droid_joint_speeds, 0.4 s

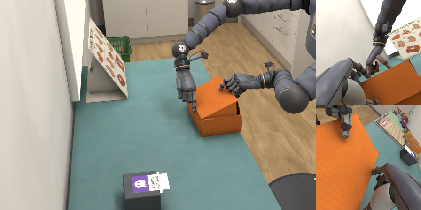R joints 85 10 -118 47 -32 54 96, 617 -21 69, 0 0 -100, -11 99 0, 71, tips 15 -11 123, 16 106 124, 6 43 74, -10 40 66, -22 39 60. L joints 60 24 -111 121 -29 -97 114, 468 2 120, 65 -20 -73, -75 -7 -65, 37, tips 15 -9 125, 15 -78 125, 6 -44 67, -10 -41 60, -21 -40 55. Torso joints 745. Base. Camera 842 1507 952, -5 -87 -50, -100 8 -4

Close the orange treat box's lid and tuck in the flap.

[0.00, 0.00, 0.00, 0.00, 0.00, 0.00, 0.00, 0.23, 0.000, 0.000, 0.000, 0.000, 0.000, 0.000, 0.000, 0.000, 0.000, 0.000, 0.000, 0.000, 0.000, 0.000, 0.000, 0.02, -0.02, -0.08, -0.05, -0.24, -0.08, -0.03, 0.62, 0.002, 0.015, 0.001, 0.000, -0.009, 0.000, 0.001, 0.000, 0.016, 0.000, 0.001, 0.011, -0.001, 0.000, 0.008, 0.001, 0.000, 0.000, 0.000]
